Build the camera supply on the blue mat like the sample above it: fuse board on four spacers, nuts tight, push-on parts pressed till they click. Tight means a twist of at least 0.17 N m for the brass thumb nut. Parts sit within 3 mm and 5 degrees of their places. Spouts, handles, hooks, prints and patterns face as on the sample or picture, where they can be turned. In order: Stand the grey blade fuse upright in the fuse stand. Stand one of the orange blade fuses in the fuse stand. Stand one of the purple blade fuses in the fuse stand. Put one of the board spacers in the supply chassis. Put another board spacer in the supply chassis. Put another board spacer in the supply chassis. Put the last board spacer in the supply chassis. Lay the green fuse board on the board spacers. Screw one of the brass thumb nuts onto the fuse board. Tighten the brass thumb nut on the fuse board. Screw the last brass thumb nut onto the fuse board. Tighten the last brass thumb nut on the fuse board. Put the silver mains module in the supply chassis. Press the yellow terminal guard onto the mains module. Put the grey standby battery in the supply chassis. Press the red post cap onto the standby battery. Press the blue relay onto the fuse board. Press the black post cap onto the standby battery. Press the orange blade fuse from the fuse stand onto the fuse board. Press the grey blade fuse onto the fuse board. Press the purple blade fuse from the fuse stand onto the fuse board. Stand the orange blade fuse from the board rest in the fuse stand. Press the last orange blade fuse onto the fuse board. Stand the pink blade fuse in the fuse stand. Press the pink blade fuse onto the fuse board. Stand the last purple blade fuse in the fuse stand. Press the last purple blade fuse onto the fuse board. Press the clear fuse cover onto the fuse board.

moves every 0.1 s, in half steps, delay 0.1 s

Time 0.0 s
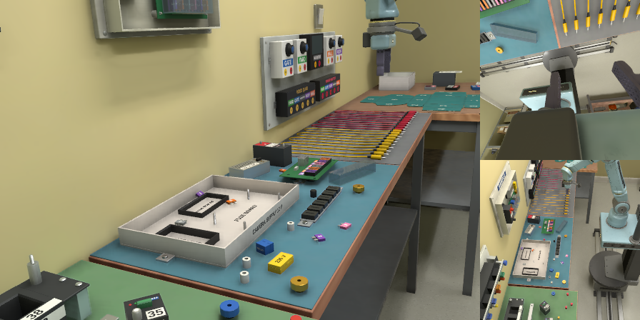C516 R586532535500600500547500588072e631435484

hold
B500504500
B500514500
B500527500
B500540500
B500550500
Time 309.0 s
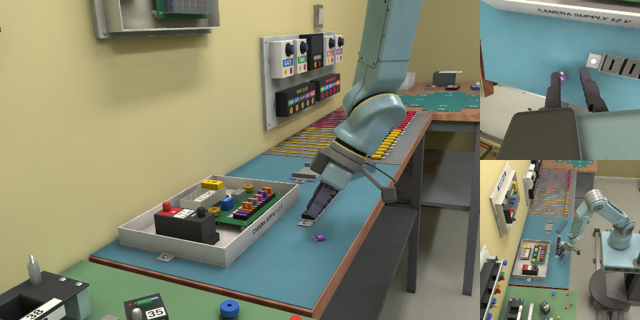C516 R526578428449586496507508599028e569456413

R515512483508468508500
R512514486508470508500
R509516490507474506500
R506514493505482502500
R503512497503490501500
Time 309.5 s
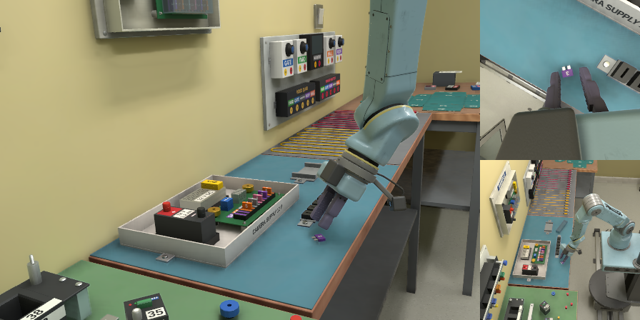C516 R529582424446583488479500598028e565460410

R501506497501496502500
R500502500
hold
hold
R500512500500496500500
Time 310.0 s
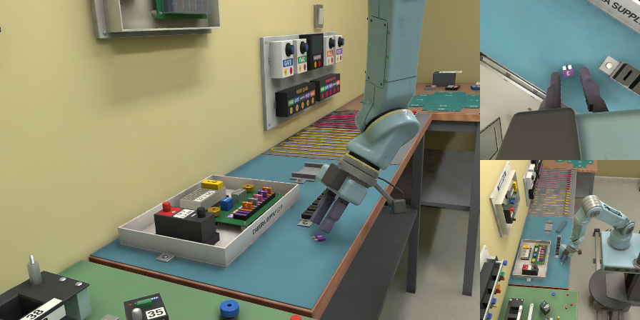C516 R529583424446583487476500597028e564462410

R500524500500494500500
R499522503
R500510504e490512496
R499504503
hold
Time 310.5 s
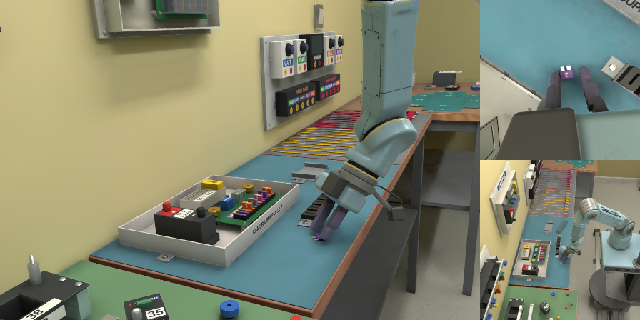C516 R529587424446583486474499596028e560466410

R500500500
R500500500500500500472
R500500500
hold
hold
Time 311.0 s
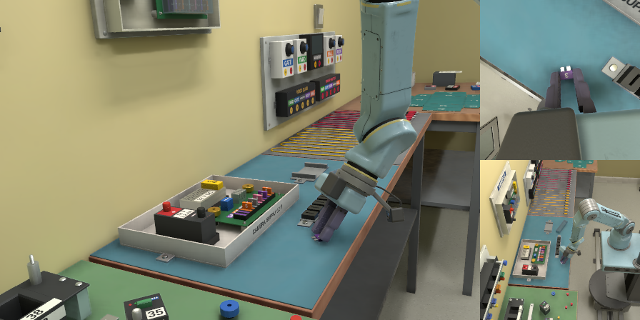C516 R529587424446583486474499596018e560466410

hold
hold
hold
hold
R501490502502498499500
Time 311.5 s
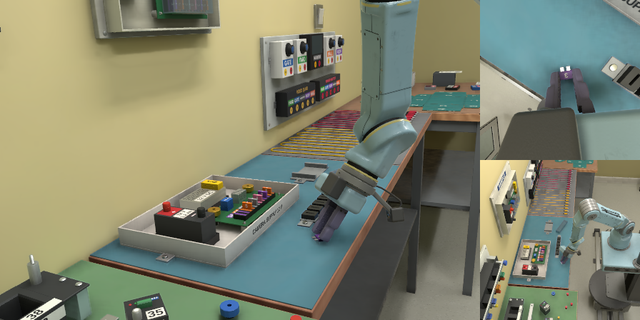C516 R529587424446583486474499596017e560466410

R502480504505498496500
R505478513511496491500
R508482525519492488500
R510488535525490483500
R512494538526490480500
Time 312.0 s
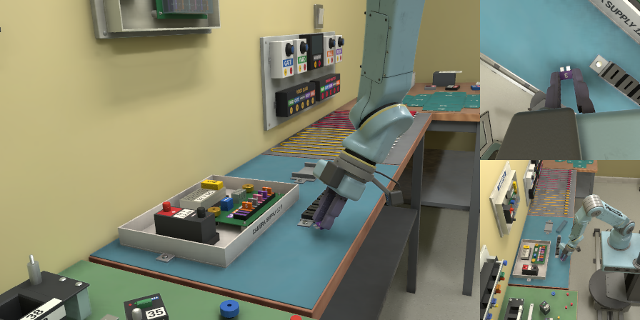C516 R531583428453588492469491595017e565461409

R512496538527490478500
R513496540527490478500
R514496539527488478500
R512498538525488476500
R513500540525488476500
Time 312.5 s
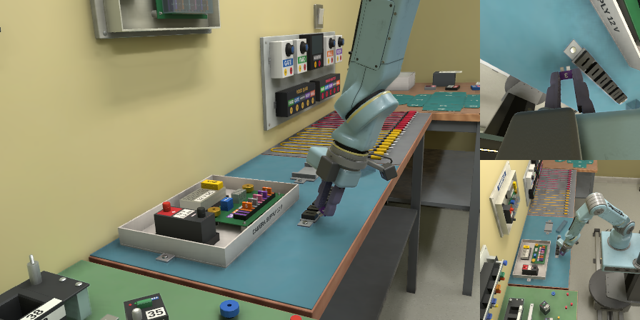C516 R534582439472595512455476586017e568458408

R513498542525488476500
R514496538522488475500
R511496541522490475500e503496575
R513498540521490474500
R514498539521488474500
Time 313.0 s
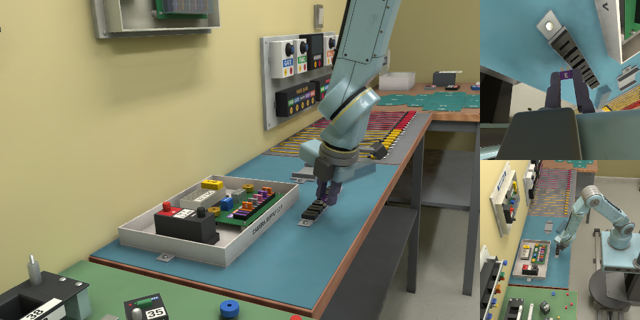C516 R537581450492595531440470574017e569456422

R514498539521488474500
R514498538521490472500
R512496538520490470500
R513496540518490471500
R513498540519490473500
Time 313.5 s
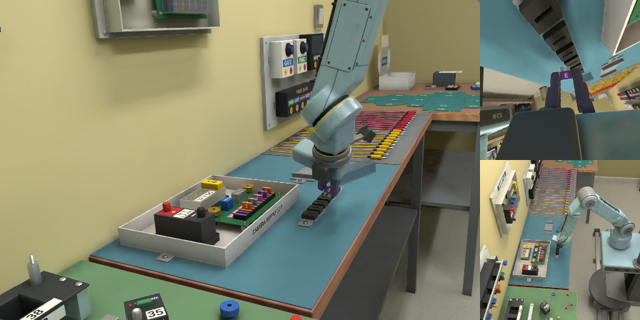C516 R541580461512586549425475562017e566460427

R514498539518490471500
R512496538517490469500
R513498540517490469500
R513498540517492469500
R512498538516492471500
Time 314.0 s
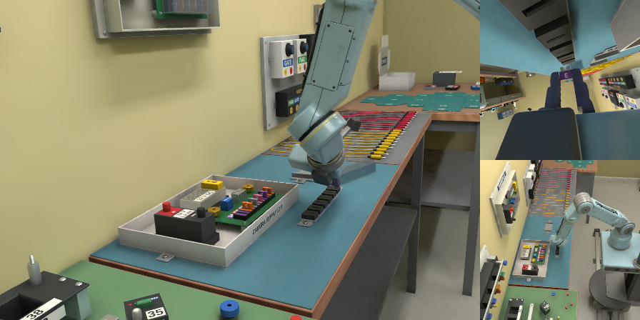C516 R545579472530571564415489552017e559467425

R512502534514494472500
R509504527511496476500
R506506519508496483500
R504508509505496491500
R502506504
